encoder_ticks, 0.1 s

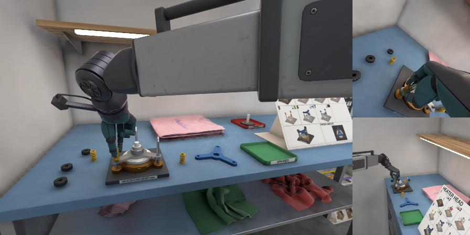R joints -55 83 129 -34 -65 68, 509 508 83, 1 1 -100, 100 -5 1, 10, tips 15 33 122, 23 60 122, 6 57 123, -8 29 65, -17 31 58. Torso joints 715. Base. Camera 72 425 291, 95 -18 -26, -18 -98 2
1423,2994,129,1659,1308,2819,10,15,33,122,23,60,122,6,57,123,-8,29,65,-17,31,58,715,0,0,2048

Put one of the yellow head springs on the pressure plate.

1423,2994,129,1659,1311,2814,0,14,37,121,23,59,122,6,54,122,-8,29,64,-16,31,59,715,0,0,2048
